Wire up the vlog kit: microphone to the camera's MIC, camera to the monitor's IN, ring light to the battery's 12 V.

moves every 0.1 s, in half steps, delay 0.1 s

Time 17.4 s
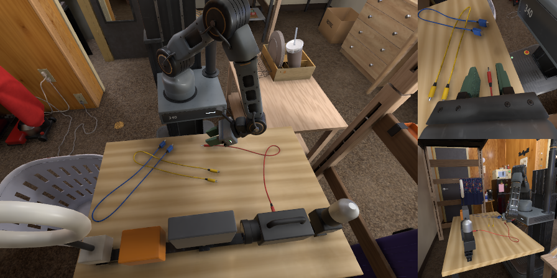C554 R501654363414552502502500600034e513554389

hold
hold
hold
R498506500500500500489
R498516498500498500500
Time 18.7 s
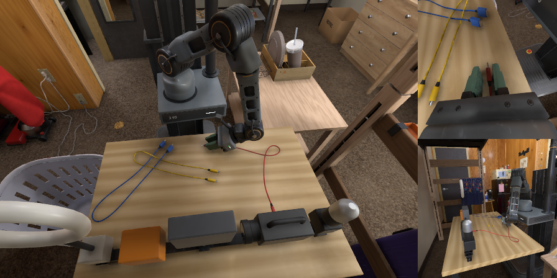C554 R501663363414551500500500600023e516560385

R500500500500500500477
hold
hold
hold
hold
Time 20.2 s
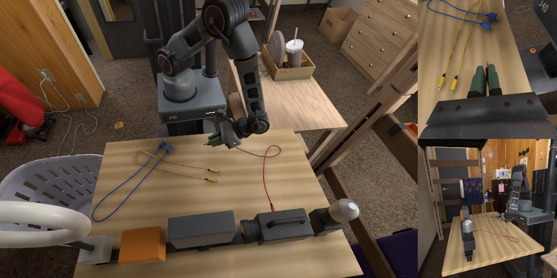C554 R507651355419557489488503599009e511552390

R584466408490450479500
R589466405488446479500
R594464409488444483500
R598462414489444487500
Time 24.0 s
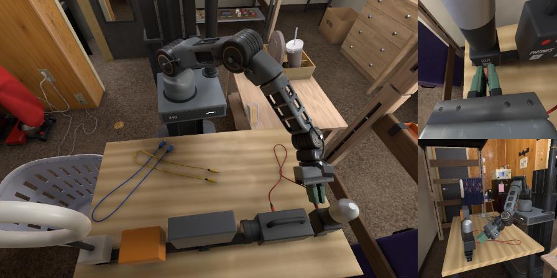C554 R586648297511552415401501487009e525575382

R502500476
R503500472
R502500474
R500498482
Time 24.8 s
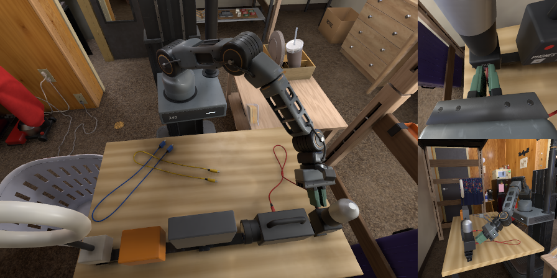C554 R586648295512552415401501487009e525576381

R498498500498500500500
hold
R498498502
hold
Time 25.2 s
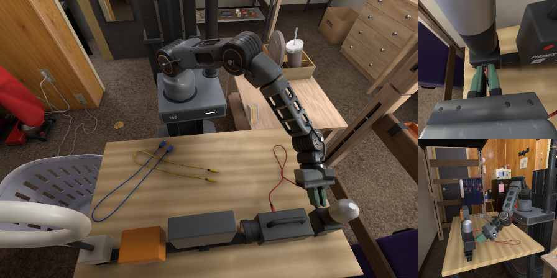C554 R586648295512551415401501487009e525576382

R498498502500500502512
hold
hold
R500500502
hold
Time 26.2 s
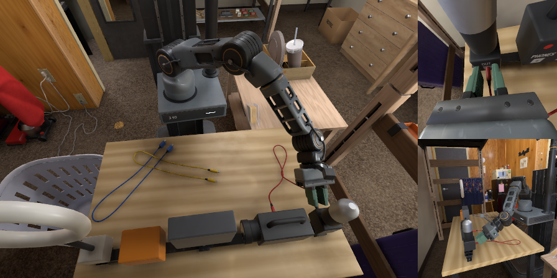C554 R586647296512551415401500486021e525575382

R492466523500502498500
R476460526502508498500
R456464524504514498514
R429470517508524495500
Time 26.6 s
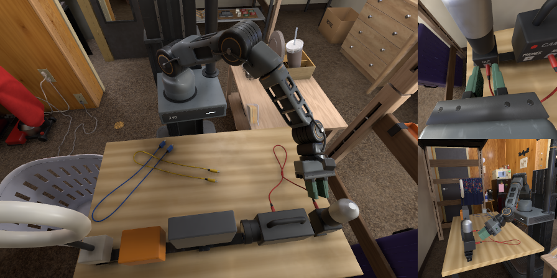C554 R583641301509552415401501490021e522566386

R404480509509532493500
R384488503511540491500
R374496504513544491500
R368498508513546491500
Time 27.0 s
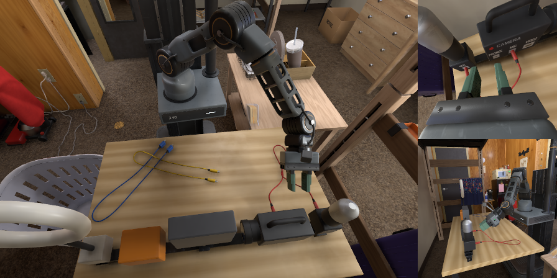C554 R562637303493558419401507514035e513556387

R369500514511546491500
R370500522509548491500
R372502528509550493500
R373500536509550493500
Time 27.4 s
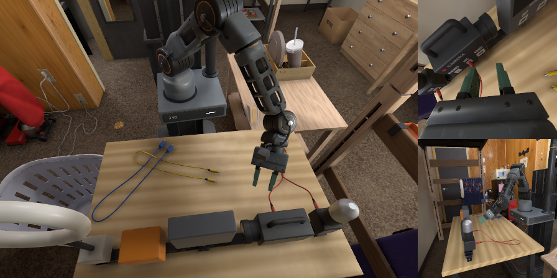C554 R535637307472565429412512546035e504548388

R375502542509550493500
R376504550509552493500
R379504556510554495500
R383504561508556495500
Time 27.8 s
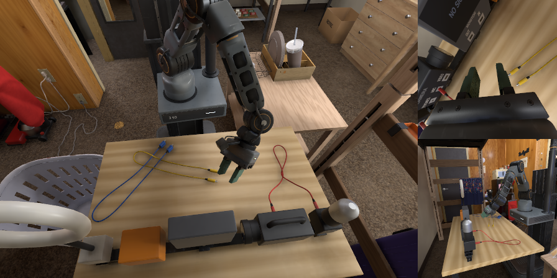C554 R509637316453571447434512575035e495542390

R388506567508558495500
R394506570508558497500
R402506573508558497500
R411506575506560497500
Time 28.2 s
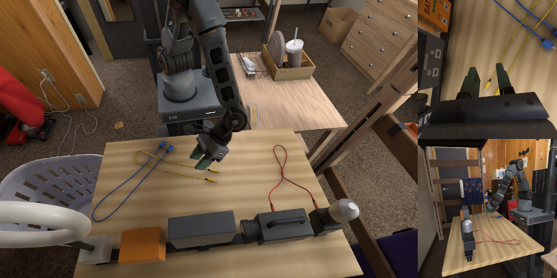C554 R489638328440574470465509593035e489539392

R419506576506560499500
R429506573506560499500
R436506570506560499500
R446506567506560501500
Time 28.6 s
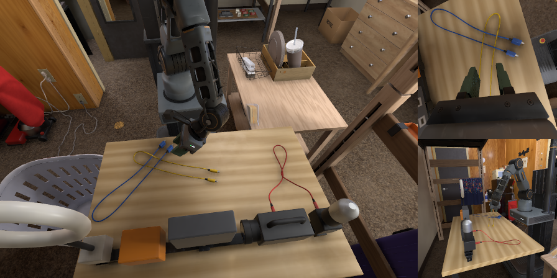C554 R472640344435576500506506600035e483537393

R454508565506558501500
R463506560506558501500
R469506555508558501500
R476506548508558503500
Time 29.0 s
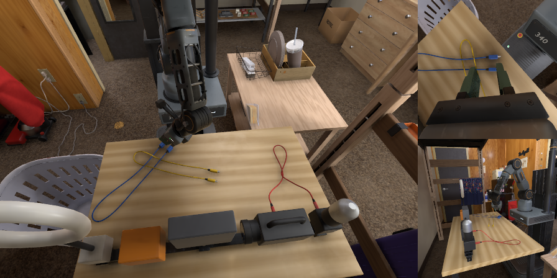C554 R461641359443575533552502586035e476537391

R482508542508558503500
R485508536508558503500
R489508529508558503500
R494508523508556503500
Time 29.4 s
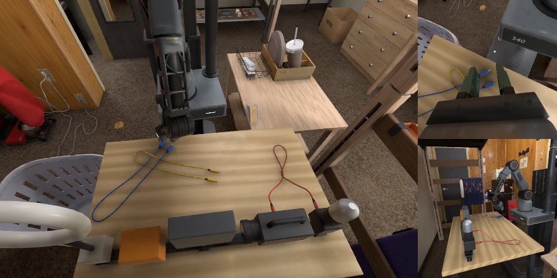C554 R457643367461571558582499557035e471539387

R496508516510556503500
R497510508510556503500
R498512502510556501500
R498514496512556501500
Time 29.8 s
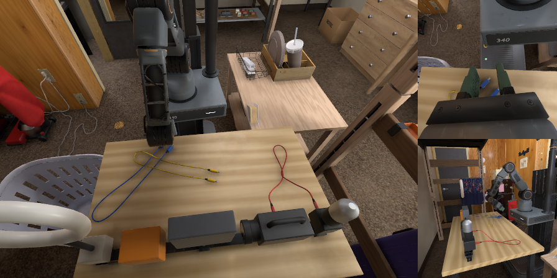C554 R456645370487566574598498519035e464543381

R495514492512558501500
R495516486512556501500
R492516483514554499500
R492518479514552499500
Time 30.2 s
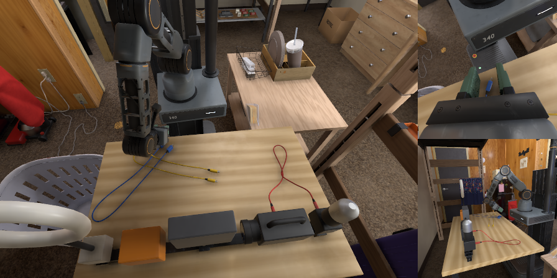C554 R456648368519559578597498477035e455550374

R490520479512546499500
R490520483510536497500
R493518487506526497500
R495514492504514500500
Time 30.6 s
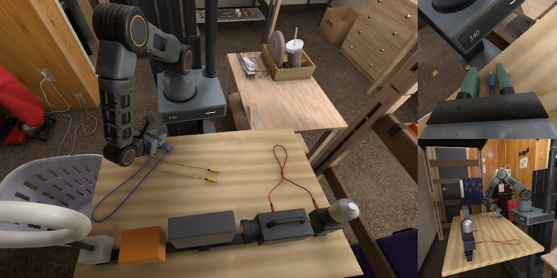C554 R454652364544552573586500449035e447556371

R500510498
R500504500500502500500
hold
hold
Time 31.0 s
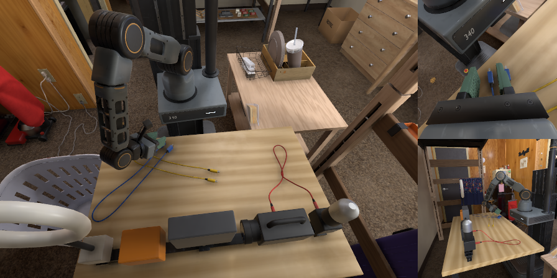C554 R453654363547551572583501445035e446557370

hold
hold
R500508500500498500489
R500516498
R500526498498500500500
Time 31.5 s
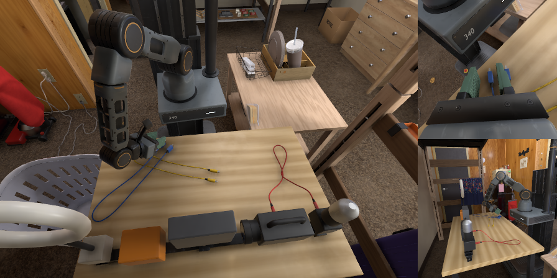C554 R453654363547551572584500445035e446558370

R500532498
R500532500
R500526500
R500516500
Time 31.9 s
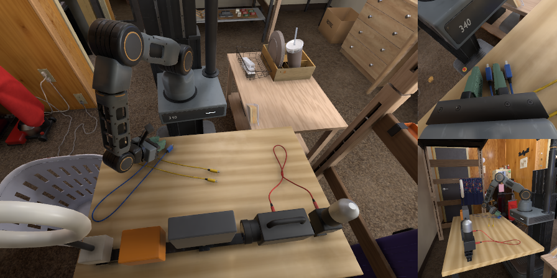C554 R453660363547552572584500445024e445562367

R500508500
hold
hold
R500500500500500500476
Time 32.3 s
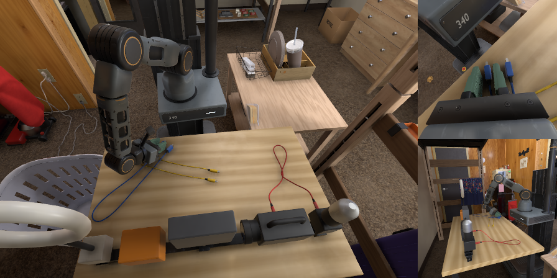C554 R453662363547552572584500445024e444563366

hold
hold
hold
hold
hold
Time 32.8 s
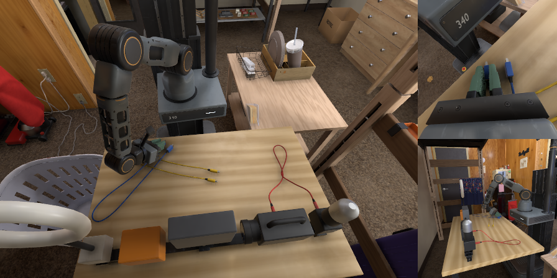C554 R453663363547552572584500445010e444563366

hold
hold
R500488500
R500476500
R500460498494496501500
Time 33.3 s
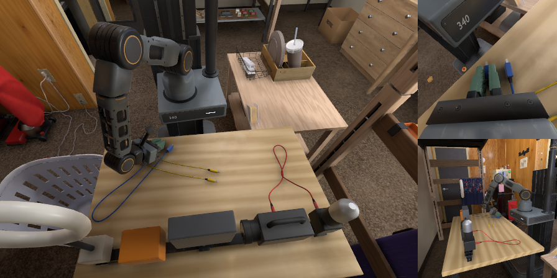C554 R453660363547552571584500445010e445562367

R502454496488494501500
R503462494476488504500
R505478489464480505500
R506490483455472508500
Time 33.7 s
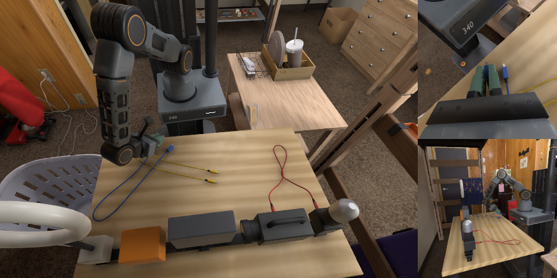C554 R454653361539564566588494453010e450551374

R506498477449470509500
R505500471449468509500
R505498469449466509500
R505494465449464509500
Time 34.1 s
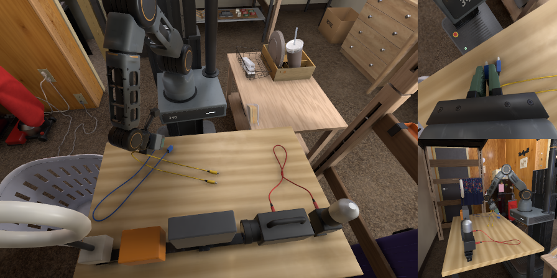C554 R455653356522587544597487479010e457542384

R507492465451462509500
R508492461453462508500
R512490457453462510500
R514486455455460510500
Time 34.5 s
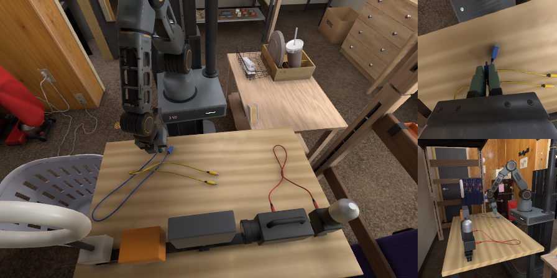C554 R457651348507599515599491511010e462536393

R518484452455460510500
R519482448455460512500
R523480448457460512500
R527478447457458512500
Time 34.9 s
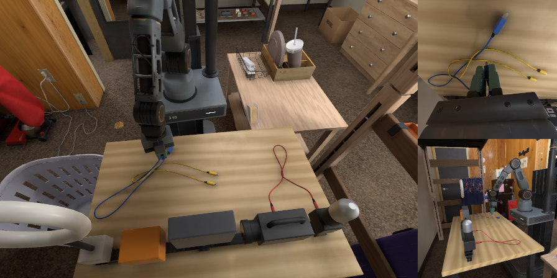C554 R461647337499599483591508540010e466533399

R531476445457458512500
R537476444459458512500
R541474442459458514500
R547474441459460514500
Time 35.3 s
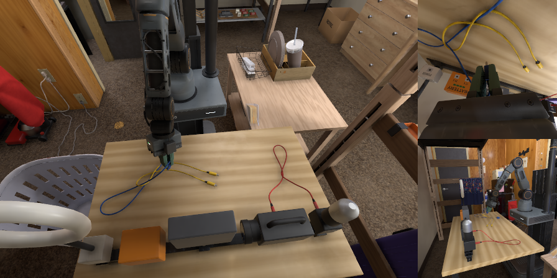C554 R469642326500589454574531560010e468532402

R553476443459460514500
R559476444459460514500
R565478446457460514500
R572480449457460514500
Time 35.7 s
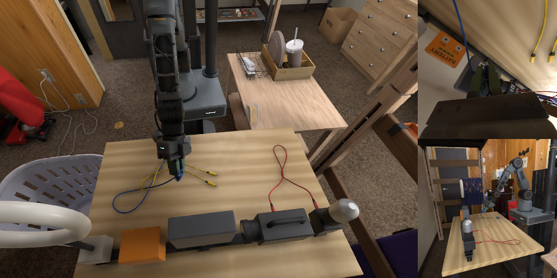C554 R481637314508572431550557565010e471534398

R576482451459460514500
R580484454459460514500
R584490458457460514500
R591496465457462512500
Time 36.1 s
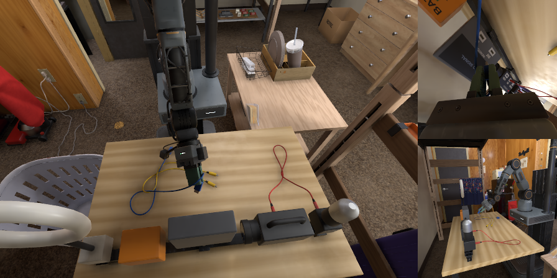C554 R497634304524550417525580555010e476538390

R596500471457464510500
R598504479455464510500
R599510487455464510500
R600516499455466508500
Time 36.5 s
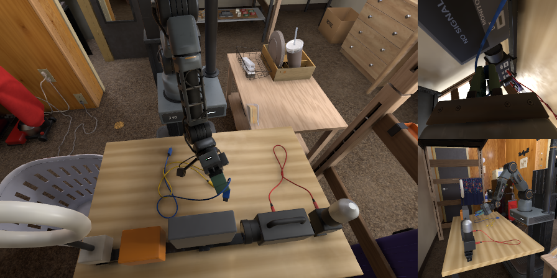C554 R518634299544525414506595530010e484547379

R597524507456468506500
R583532510462474504500
R563538508470482501500
R538546500482488500500
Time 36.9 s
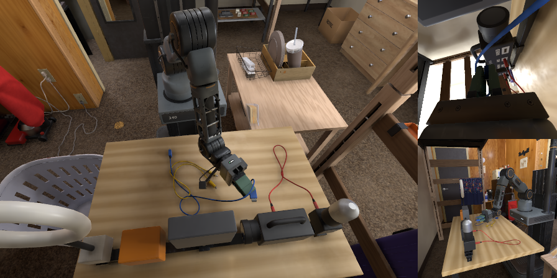C554 R536640301559503419500600504010e493560369

R519550490492494501500
R506542481
R502534480500500500500
R500522482
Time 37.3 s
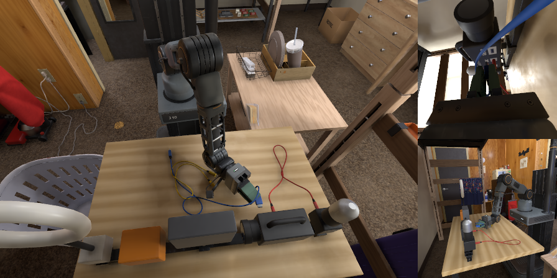C554 R538649298561500421500600500010e496570363

R500512484
R501502488
hold
hold
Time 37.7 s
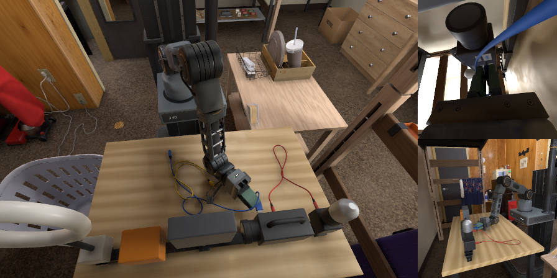C554 R539650295561500421500600500010e496572362

R500500500
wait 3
R500500496
R499502492500498500500
R499502488
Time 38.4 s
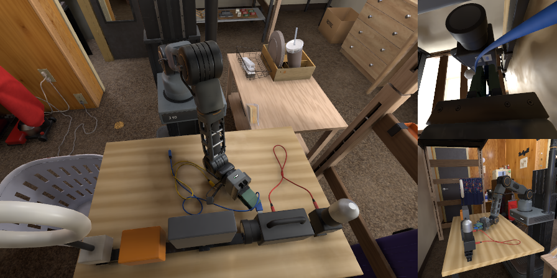C554 R539651294562500421500600500010e495572362

R501502488
R501500488
R501500488
R501500490
